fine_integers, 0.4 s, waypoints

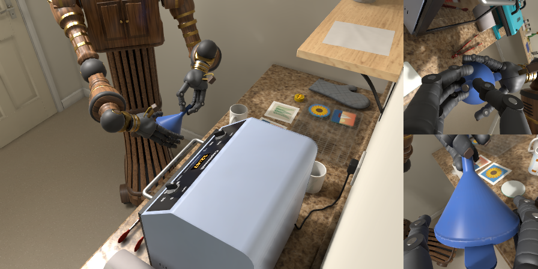R 609 101 206, -35 76 -55, 94 28 -20, 126, tips 0 -75 145, 23 74 147, 0 74 146, -23 74 147. L 603 174 274, 61 -48 -63, 6 -76 64, 10, tips 0 12 144, 23 -6 144, 0 -16 147, -23 -9 146. Camera 1566 33 1000, -74 15 -66, 21 98 -2
60867,10114,20565,-14048,-16867,-5153,12610,0,-7536,14472,2303,7416,14665,0,7422,14639,-2303,7384,14653,60308,17429,27359,23493,3630,7707,1001,0,1174,14392,2303,-555,14417,0,-1597,14685,-2303,-892,14604

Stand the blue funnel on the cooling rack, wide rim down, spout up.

61387,8830,21446,-14045,-16872,-5156,12610,0,-7533,14461,2303,7476,14653,0,7488,14646,-2303,7431,14640,60342,18181,27197,23617,3711,7756,0,0,399,14107,2303,-590,14433,0,-680,14382,-2303,-431,14401
